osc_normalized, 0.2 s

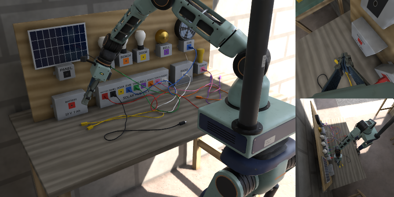R 600 362 111, 14 48 -86, 96 -30 0, 0. Base. Camera -566 803 684, 75 -50 -43, -56 -83 -3

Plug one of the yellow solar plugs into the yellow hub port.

[-0.035, 0.036, -0.163, 0.000, 0.000, 0.000, 0.54, 0.000, 0.000, 0.000]
